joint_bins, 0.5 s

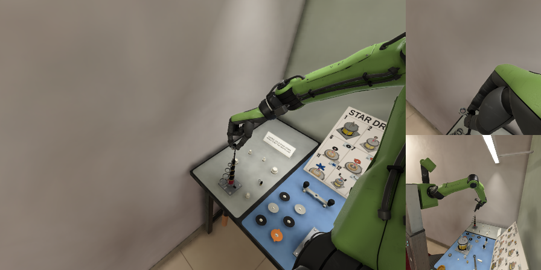R joints -40 120 96 36 114, 462 -350 242, -21 37 -91, 86 50 0, 0, tips 15 36 124, 16 56 126, 6 45 62, -10 43 55. Torso joints 750. Base. Head -27 44. Camera 123 -67 711, 64 -32 -70, -46 -89 -2

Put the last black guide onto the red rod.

126 126 128 126 124 0 128 128 128 128 128 128 128 128 128 128 128 128 127 128 128 128 128 128
